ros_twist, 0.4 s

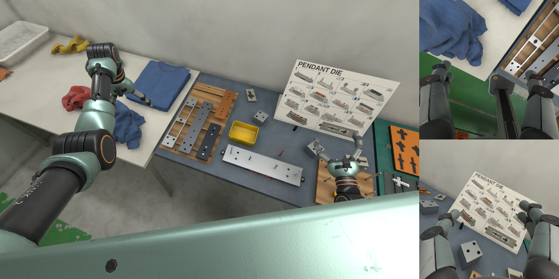R 399 -528 207, 97 -22 7, -23 -85 47, 105, tips 0 -62 146, 12 60 147, -12 60 147. L 657 237 218, 0 0 -100, 0 -100 0, 126, tips 0 75 145, 12 -74 147, -12 -74 147. Base. Camera 119 -11 807, 50 -7 -87, -14 -99 0

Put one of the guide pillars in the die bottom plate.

right_twist: {linear: {x: -0.087, y: -0.075, z: -0.119}, angular: {x: 0.97, y: -0.13, z: -0.74}}
right_gripper: {position: 0.079}
right_thumb: {thumb_x: 0.000, thumb_y: 0.020, thumb_z: 0.002}
right_index: {index_x: 0.000, index_y: -0.035, index_z: 0.001}
right_middle: {middle_x: 0.000, middle_y: -0.035, middle_z: 0.001}
left_twist: {linear: {x: -0.001, y: 0.001, z: 0.000}, angular: {x: 0.00, y: 0.00, z: 0.00}}
left_gripper: {position: 0.126}
left_thumb: {thumb_x: 0.000, thumb_y: 0.000, thumb_z: 0.000}
left_index: {index_x: 0.000, index_y: 0.000, index_z: 0.000}
left_middle: {middle_x: 0.000, middle_y: 0.000, middle_z: 0.000}
cmd_vel: {linear: {x: 0.000, y: 0.000}, angular: {z: 0.000}}
